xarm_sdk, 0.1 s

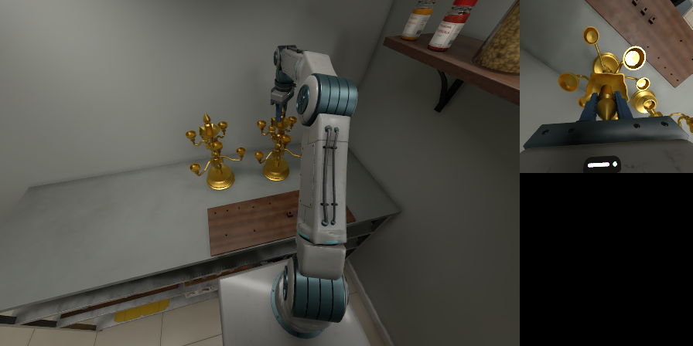R 671 -126 339, 0 0 -100, -69 72 0, 30. Base. Camera 0 131 783, 65 -16 -75, -24 -97 0
arm.set_servo_cartesian([671.0, -126.1, 339.2, -179.9, 0.0, -136.0])
arm.set_gripper_position(229)
base.move(0.0, 0.0, 0.0)

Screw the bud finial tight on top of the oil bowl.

arm.set_servo_cartesian([670.1, -125.7, 339.1, -180.2, -0.3, -166.0])
arm.set_gripper_position(0)
